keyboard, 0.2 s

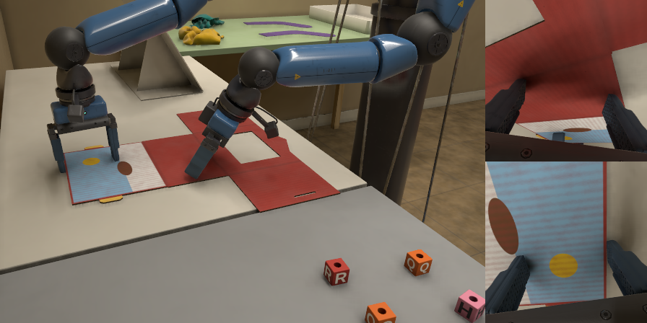R -302 404 782, 3 100 1, -88 3 -47, 94. L -75 398 785, -49 87 9, -18 0 -98, 94. Base. Camera 418, 1 46 89, 100 -2 0

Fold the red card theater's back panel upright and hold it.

R> a1 r6 w1
